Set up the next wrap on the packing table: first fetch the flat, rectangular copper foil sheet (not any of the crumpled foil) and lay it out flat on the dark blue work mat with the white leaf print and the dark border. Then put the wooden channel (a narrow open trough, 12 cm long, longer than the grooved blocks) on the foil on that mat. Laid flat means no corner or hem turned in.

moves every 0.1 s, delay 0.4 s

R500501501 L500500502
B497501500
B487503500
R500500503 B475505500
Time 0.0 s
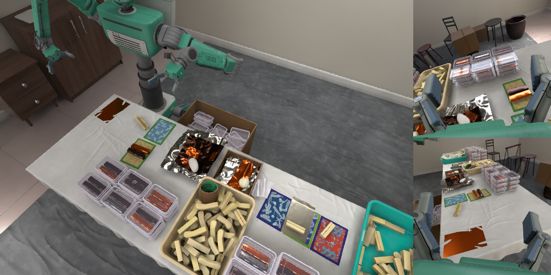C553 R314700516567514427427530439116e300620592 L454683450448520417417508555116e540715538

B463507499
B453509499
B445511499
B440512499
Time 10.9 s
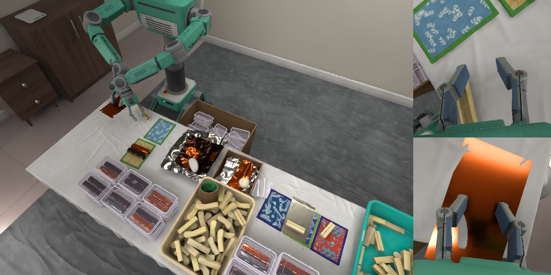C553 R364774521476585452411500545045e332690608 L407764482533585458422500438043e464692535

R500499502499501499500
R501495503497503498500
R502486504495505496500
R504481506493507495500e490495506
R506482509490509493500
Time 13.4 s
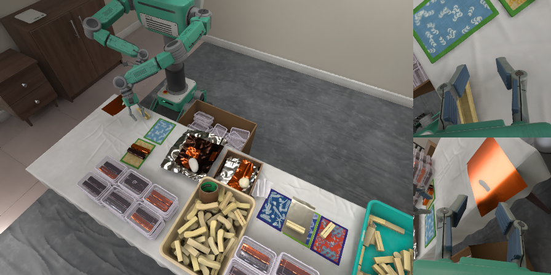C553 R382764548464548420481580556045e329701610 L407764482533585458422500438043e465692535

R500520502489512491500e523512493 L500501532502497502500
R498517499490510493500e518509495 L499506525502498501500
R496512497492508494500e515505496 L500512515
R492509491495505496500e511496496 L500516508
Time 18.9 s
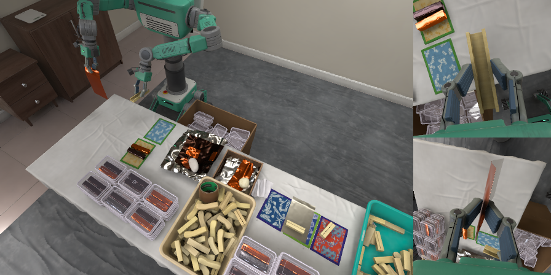C553 R351707513481594472553534578003e337664610 L411733497468584457420500560028e511671531

hold
hold
hold
hold
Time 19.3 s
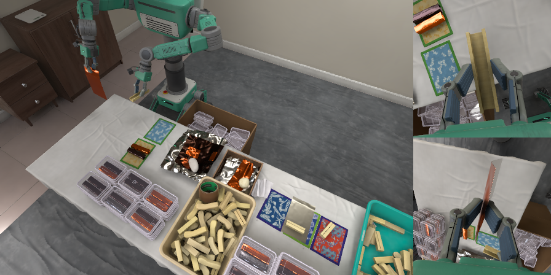C553 R351707513481594472553534578003e337664610 L411733497467584458421500562028e512670531

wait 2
B497500500
B487501500
B473503501
B459505501
L502497504499500501500 B450506501
L501499502 B444507502
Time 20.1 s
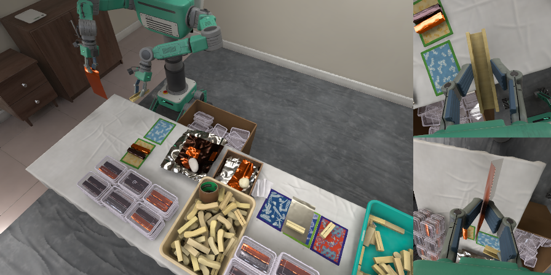C553 R351707513481594472553534578003e337664611 L411733497467584458421500562028e512670531

B443507502
B447506501
B455505501
B467503501
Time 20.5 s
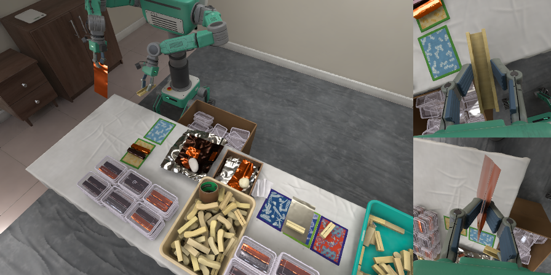C553 R361707526481594472552534578003e347663624 L421733511467584457421500561028e522670545

L498502500 B482502501
B495502501
B500504500
B501508500
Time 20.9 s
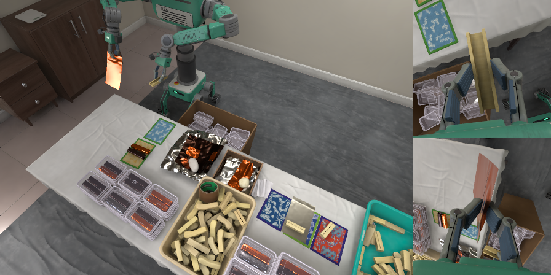C553 R375707545481594471552534578003e361664642 L435732529467584457421500561028e536671563

B501514500
B501519500
B501523499
B501527499
